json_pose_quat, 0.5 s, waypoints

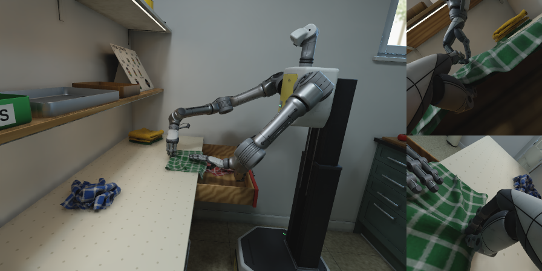R 717 -82 835, 2 3 -100, 0 100 3, 0, tips 18 45 133, 25 59 135, 6 57 135, -11 53 132. L 534 -45 759, 60 -14 -79, -77 18 -62, 71, tips 24 -73 117, 29 -155 105, 5 -165 110, -19 -157 105. Base. Camera 514 1200 1313, 2 -96 -26, -100 -4 7
{"right": {"position": [0.717, -0.082, 0.835], "rotation": [0.009, 0.000, 1.000, 0.015], "gripper": 0.000, "thumb": [0.018, 0.045, 0.133], "index": [0.025, 0.059, 0.135], "middle": [0.006, 0.057, 0.135], "ring": [-0.011, 0.053, 0.132]}, "left": {"position": [0.534, -0.045, 0.759], "rotation": [0.204, -0.589, 0.739, -0.256], "gripper": 0.071, "thumb": [0.024, -0.073, 0.117], "index": [0.029, -0.155, 0.105], "middle": [0.005, -0.165, 0.110], "ring": [-0.019, -0.157, 0.105]}, "base": [0.000, 0.000, 0.000]}

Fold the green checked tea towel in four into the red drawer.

{"right": {"thumb": [0.018, 0.051, 0.130], "index": [0.024, 0.053, 0.133], "middle": [0.006, 0.055, 0.134]}, "left": {"position": [0.533, -0.044, 0.771], "rotation": [0.200, -0.590, 0.742, -0.248], "thumb": [0.023, -0.072, 0.118], "ring": [-0.019, -0.156, 0.105]}}
